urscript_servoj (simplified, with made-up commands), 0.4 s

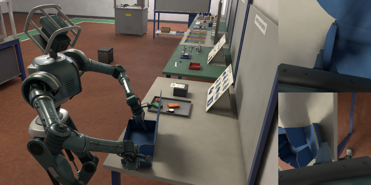R joints 71 55 -96 81 114 -48 12, 515 -250 50, 15 53 -84, 2 -85 -53, 0. L joints 68 32 -96 94 44 -66 75, 520 124 23, 42 0 -91, 1 -100 0, 9. Torso joints 429. Base. Camera 632 -1226 903, -11 90 -42, 99 12 1
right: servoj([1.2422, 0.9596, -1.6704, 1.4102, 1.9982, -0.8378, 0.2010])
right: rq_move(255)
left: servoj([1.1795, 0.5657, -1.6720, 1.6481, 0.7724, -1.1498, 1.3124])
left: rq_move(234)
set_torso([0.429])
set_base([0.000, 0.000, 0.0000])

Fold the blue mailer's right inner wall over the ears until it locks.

right: servoj([1.4263, 0.8641, -1.8215, 1.5472, 1.7523, -0.8504, 0.5727])
right: rq_move(220)
left: servoj([1.1527, 0.5594, -1.6863, 1.6265, 0.7258, -1.1097, 1.3271])
left: rq_move(255)
set_base([0.000, 0.000, 0.0002])
